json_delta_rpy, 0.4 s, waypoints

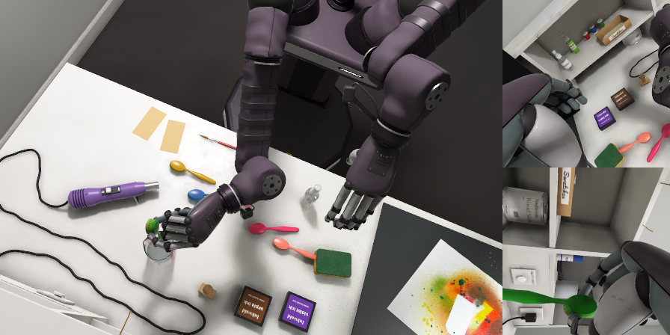R 854 -176 972, 32 -87 -38, 92 18 36, 13, tips 15 22 139, 15 62 140, 7 38 66, -9 36 58, -23 35 52. L 663 139 1095, 0 0 -100, -100 0 0, 114, tips 15 24 137, 21 -109 141, 4 -109 141, -13 -110 136, -28 -111 118. Camera 1005 -19 1795, -40 -3 -91, -36 92 13

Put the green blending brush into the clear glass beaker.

{"right": {"position": {"x": 6.0, "y": -1.9, "z": -59.4}, "rotation": {"roll": -0.1, "pitch": -0.1, "yaw": 0.2}, "grip": 0.00, "thumb": {"thumb_x": 0.6, "thumb_y": 11.6, "thumb_z": -2.2}, "index": {"index_x": 1.4, "index_y": -11.8, "index_z": -4.1}, "middle": {"middle_x": 0.0, "middle_y": 0.1, "middle_z": 0.0}, "ring": {"ring_x": 0.0, "ring_y": 0.0, "ring_z": -0.1}, "little": {"little_x": 0.0, "little_y": 0.0, "little_z": -0.1}}, "left": {"position": {"x": -0.1, "y": 0.3, "z": -0.1}}}
